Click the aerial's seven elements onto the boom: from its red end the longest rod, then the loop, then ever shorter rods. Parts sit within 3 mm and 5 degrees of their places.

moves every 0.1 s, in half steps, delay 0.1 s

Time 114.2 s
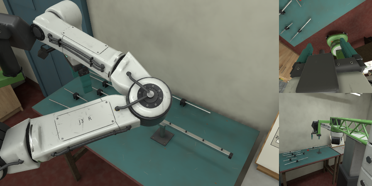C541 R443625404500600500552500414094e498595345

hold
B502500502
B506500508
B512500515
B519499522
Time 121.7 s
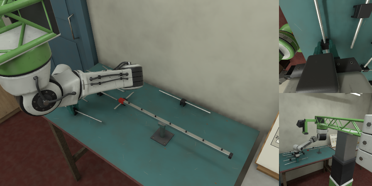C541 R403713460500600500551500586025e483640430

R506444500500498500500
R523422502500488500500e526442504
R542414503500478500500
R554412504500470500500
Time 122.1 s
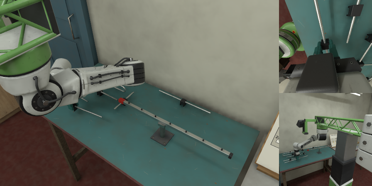C541 R406703460500600500548500588025e485634431

R561418504500466500500
R564438501500464500500
R566460500498464499500
R565476497498466499500
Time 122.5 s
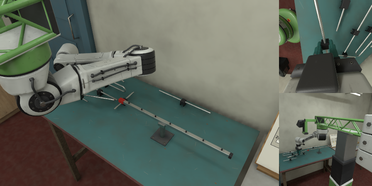C541 R418686461500600500525500597025e496619425

R565486497500466500500
R564490495500464500500e532468450
R563490492500464500500e530464450
R564490490500464500500
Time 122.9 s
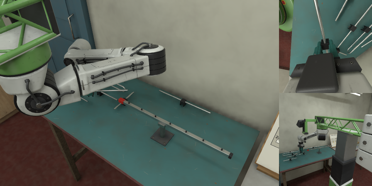C541 R432683460500600500500500600025e503611414

R565492489501464498500
R563490488501464498500
R561490485500464500500
R560490483500464500500
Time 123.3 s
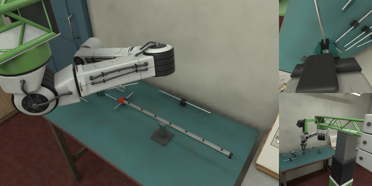C541 R446681458500600500473500596025e509605402

R561490481500464500500
R562492479500464500500
R561492476500466500500
R560492474500464500500e506472445
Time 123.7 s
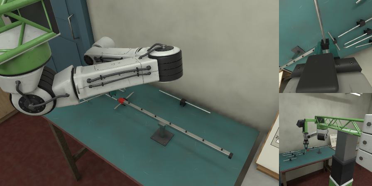C541 R459679454500600500449500586025e513600390

R558492473500464500500
R553494473500468500500
R545498477500472500500
R534512483501480498500
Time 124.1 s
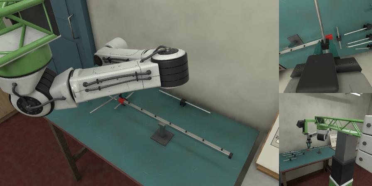C541 R471678448500600500429500570025e514595377

R521522489501488498500
R511516494500494500500
hold
hold
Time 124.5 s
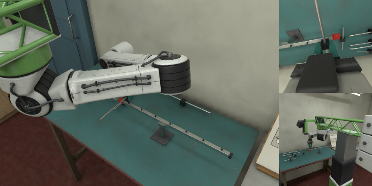C541 R476681445500600500421500562025e514597372

hold
hold
hold
R497498501
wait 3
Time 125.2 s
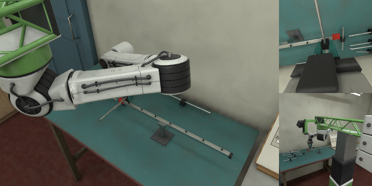C541 R476681446500600500422500562025e514597373

R501508498
R501516498
R501520498
R500518500
R500518500
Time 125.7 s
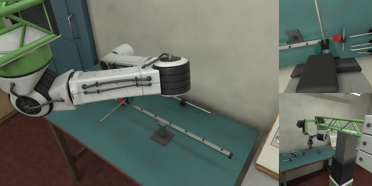C541 R476683445500600500422500562025e515599373

R500516500
R500514500
R500514500
R500510500
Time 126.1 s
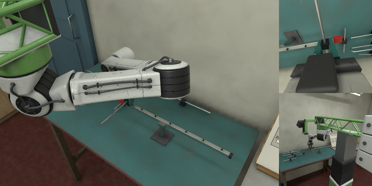C541 R476687445500600500422500562025e515601373

hold
hold
R498510499
R498518499
R498520499
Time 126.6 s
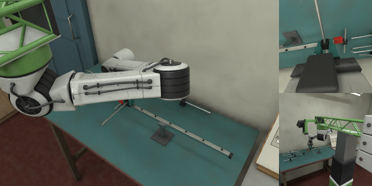C541 R476688445500600500422500562025e515602373

R498516499e502506507
R498502499
R498490499
R498488499
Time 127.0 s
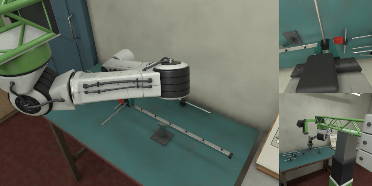C541 R476689445500600500422500562025e515602373

hold
hold
R498488499499500502525
hold
hold
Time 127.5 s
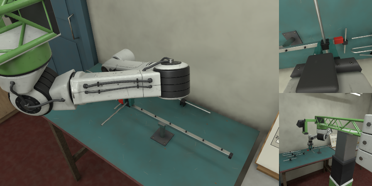C541 R476689445500600500422500562025e515602373

hold
hold
hold
hold
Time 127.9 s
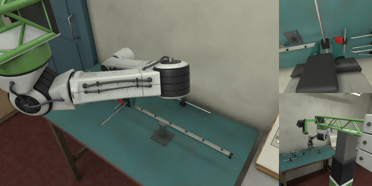C541 R476687445500600500422500562047e515601373

hold
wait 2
R499472504
R494448510500506500500
R483452528500518500500
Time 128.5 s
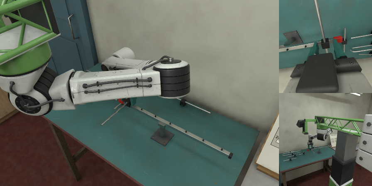C541 R476685446500600500422500562050e515600373

R474474546498530499500
R468490554498536499500
R468498556500538500500e492506565
R468504556500538500500
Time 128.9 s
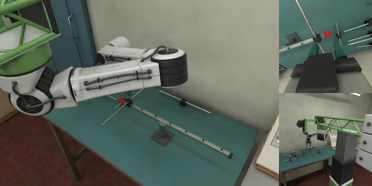C541 R471679454500600500435500576050e514597383

R468508556500536500500
R468512556500536500500
R468514556503538499500
R468514556503538499500
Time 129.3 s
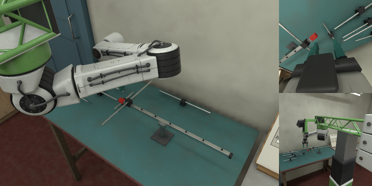C541 R465680466500600499458500591050e511601397

R468516556500536500500
R467516558500536500500e474518561
R468516556500538500500e470516561
R468514556500538500500
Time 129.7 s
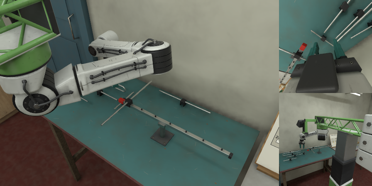C541 R458684478500600500485500599050e506606410

R469514557502536501500
R468520556502536501500
R468514556500538500500
R468514556500538500500
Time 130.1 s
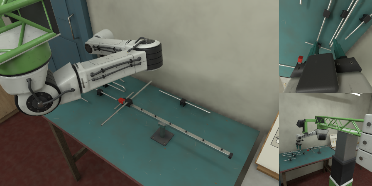C541 R451687490500600500512500599050e499611421

R468514556501536498500e460512549
R468516556501536498500e459508546
R468516554500536500500
R472514551502534501500
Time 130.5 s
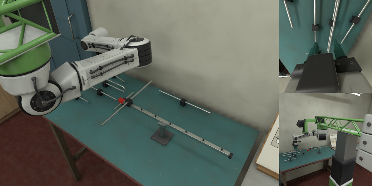C541 R444691503500600499539500592050e490614432

R474514544502530501500
R481516533500522500500
R486518525500516500500
R492512514
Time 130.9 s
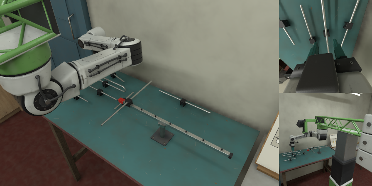C541 R439694512500600499558501581050e482618440

hold
hold
hold
hold
R500522500
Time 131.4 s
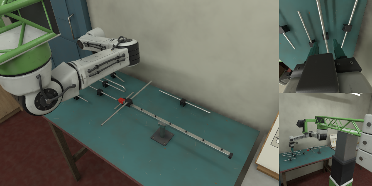C541 R438696514500600500561501579050e480619441

R500546500
R500562500e489528500
R500562500
R501554498
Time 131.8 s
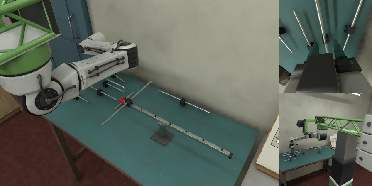C541 R438704514500600499561501579050e478623441

R501540498
R500520500
hold
hold
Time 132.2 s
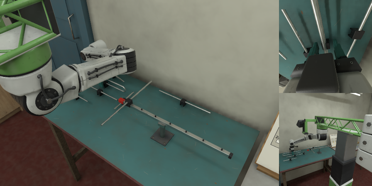C541 R438713514500600500561501579050e476628441

R498500499501500498460
R498500499501502498460
R500498500500500500460
hold
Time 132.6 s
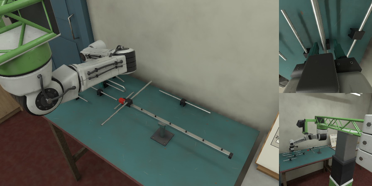C541 R438713514500600500561500579050e476628441

hold
hold
hold
hold
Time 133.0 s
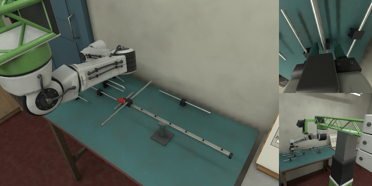C541 R438713514500600500561500579050e476628441

R498500499500500500460
R498500499500500500466
hold
hold
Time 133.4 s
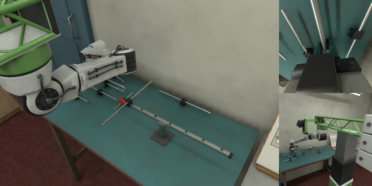C541 R438713514500600500561500579026e476628441

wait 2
R501472496500502500500
R506442490500506500500e524466492
R522424472500518500500e546454475
R534422451500528500500e562458457
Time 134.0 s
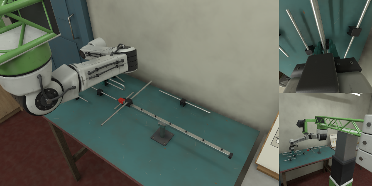C541 R438707513500600500563500578025e479625440

R544426438500534500500e567464444
R546430432499538502500e564464441
R546436432497540501500
R546442430497540501500
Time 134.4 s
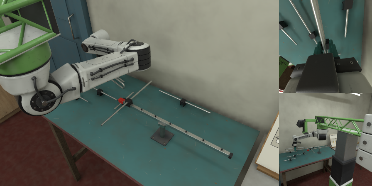C541 R447692501500600501579499561025e492617429

R546452432498538499500
R546464430500538500500e544482431
R544476431500540500500e541484428
R546482432499540502500e538488425
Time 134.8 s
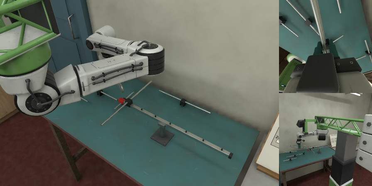C541 R456682486500600500593500537025e503612415

R546488432497538501500
R546488432498538499500
R546488432500538500500
R546488432500538500500
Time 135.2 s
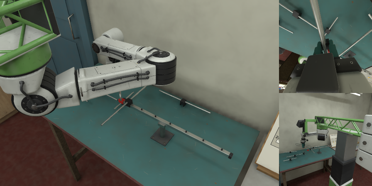C541 R466679472500600500600500508025e510610398

R546490432500538500500e517492418
R543490433498538499500e514488420
R546494432497538501500e510490420
R546498432499538502500
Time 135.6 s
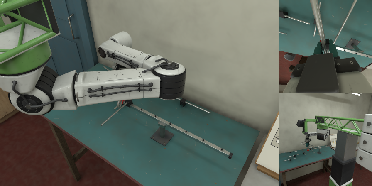C541 R475676457500600500598500480025e514609381

R546496432500538500500
R543500433500538500500
R540504441498536499500
R535508449498530499500
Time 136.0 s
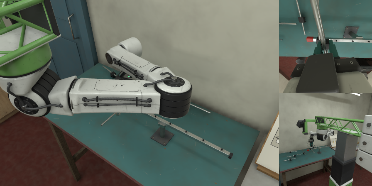C541 R485676443500600500588500453025e514609362

R525518463500520500500
R516526474500512500500
R507520488500506500500
hold
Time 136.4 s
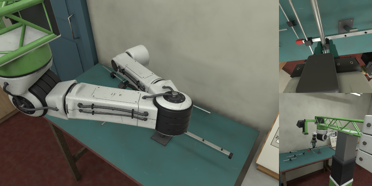C541 R491680434500600500579500439025e512612351

hold
hold
R502506501
R504514501
R502520501500502500500e499506502
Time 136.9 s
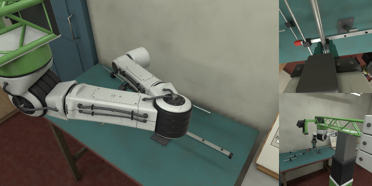C541 R491681434500600500579500438025e512613351

R500522500
R500520500
R500516500
R500514500
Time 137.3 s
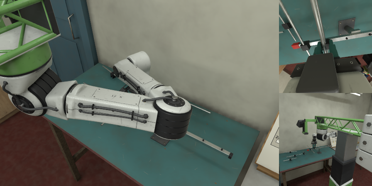C541 R491686434500600500578500438025e512615351

R498514499
R500508500
hold
hold
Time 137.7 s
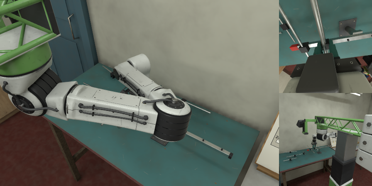C541 R491688434500600500578500438025e512617351

R500512500
R500520500
hold
hold
R500504500
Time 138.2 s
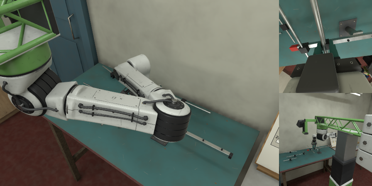C541 R491689434500600500578500438026e512617351

R500492500
R498488499
hold
hold
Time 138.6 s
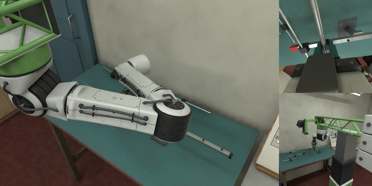C541 R491689434500600500578500438025e512617351

R500488500500500500525
hold
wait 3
R499498497
hold
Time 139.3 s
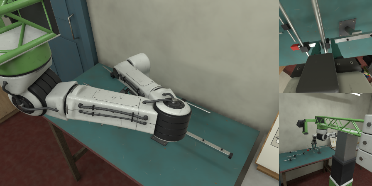C541 R491687434500600501578500438042e512616351

hold
hold
hold
R500472500
R500440500
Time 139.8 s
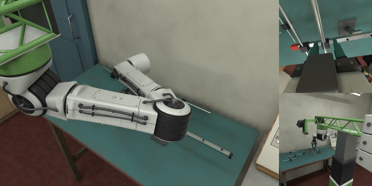C541 R491687434500600500578500438050e512617351

R504414501500502500500e506438502
R510408506500508500500
R524436516500520500500
R536472523499532502500
